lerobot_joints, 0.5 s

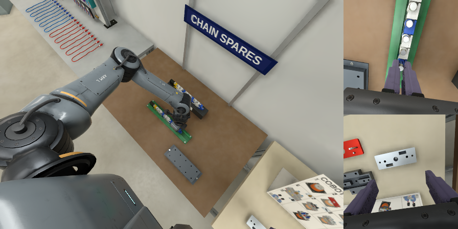R joints -59 123 1 107 -26 2 127, 340 -486 186, 0 0 -100, 0 100 0, 94. L joints 66 34 -112 91 -55 -19 56, 394 188 77, -2 -1 -100, 100 3 -2, 11. Torso joints 674. Base. Head 47 69. Camera 198 41 921, 25 27 -93, 73 -68 0
{"right_j1.pos": -58.8, "right_j2.pos": 123.3, "right_j3.pos": 0.6, "right_j4.pos": 106.7, "right_j5.pos": -26.2, "right_j6.pos": 1.6, "right_j7.pos": 127.0, "right_grip.pos": 100, "left_j1.pos": 65.8, "left_j2.pos": 33.6, "left_j3.pos": -111.6, "left_j4.pos": 90.5, "left_j5.pos": -54.7, "left_j6.pos": -19.2, "left_j7.pos": 56.0, "left_grip.pos": 11, "t1.pos": 673.9, "forward.pos": 0.0, "left.pos": 0.0, "turn_left.pos": 0.0, "pan.pos": 46.9, "tilt.pos": 68.7}

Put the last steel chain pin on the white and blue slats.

{"right_j1.pos": -58.8, "right_j2.pos": 123.3, "right_j3.pos": 0.6, "right_j4.pos": 106.7, "right_j5.pos": -26.2, "right_j6.pos": 1.6, "right_j7.pos": 127.0, "right_grip.pos": 100, "left_j1.pos": 65.7, "left_j2.pos": 33.6, "left_j3.pos": -111.6, "left_j4.pos": 90.5, "left_j5.pos": -54.5, "left_j6.pos": -19.3, "left_j7.pos": 56.0, "left_grip.pos": 22, "t1.pos": 673.8, "forward.pos": 0.0, "left.pos": -0.1, "turn_left.pos": 0.0, "pan.pos": 46.8, "tilt.pos": 68.7}
